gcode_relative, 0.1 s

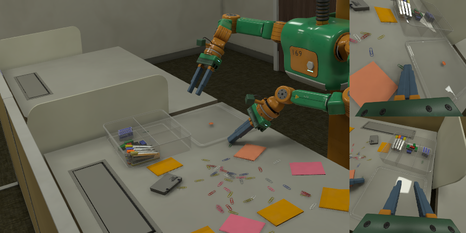R 457 -190 125, 66 15 -74, 20 -98 -2, 34. L 449 27 17, 56 -49 -67, -27 -87 41, 0. Camera 1131 1105 668, -38 -84 -40, -89 45 -10

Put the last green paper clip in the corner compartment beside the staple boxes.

T1 G91 G1 X0.8 Y0.0 Z-0.4
T2 G91 G1 X-10.0 Y0.2 Z-0.3 A0.1 B0.1 C-2.5 S0.0
